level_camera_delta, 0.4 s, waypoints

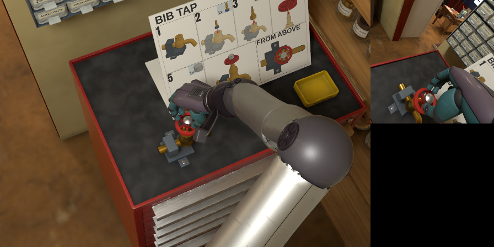R 45 1146 559, 0 100 0, -81 0 59, 28, tips 15 25 124, 24 68 125, 6 68 125, -10 40 66, -21 39 60. Base. Camera 1300, 3 90 43, 100 -4 0

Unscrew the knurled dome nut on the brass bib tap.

R501500499500614499499t500500500i499500500m500500500r500500500l500500500 B500500500
